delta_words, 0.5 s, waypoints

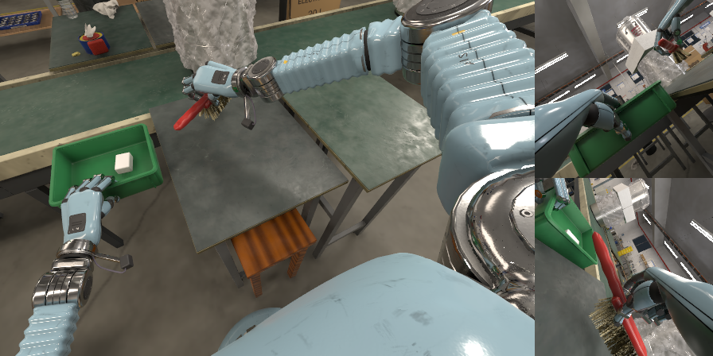R -170 400 562, -9 86 50, -94 -23 24, 32, tips 17 66 127, 26 114 128, 6 114 128, -10 65 57, -22 62 50. L -403 515 310, -9 82 57, 20 58 -79, 0, tips 17 -79 124, 25 -97 128, 6 -95 126, -11 -93 122, -28 -97 106. Camera 1299, 0 82 58, 100 0 0

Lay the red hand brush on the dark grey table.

R right 59 down 13 away 64 cw 17 tipright 1 close 15t499515496i498486497m500487495r500500500l501500500 L right 80 up 56 near 47 tipaway 1 cw 7 close 1t500491497i498510496m500501499r500500500l500503498
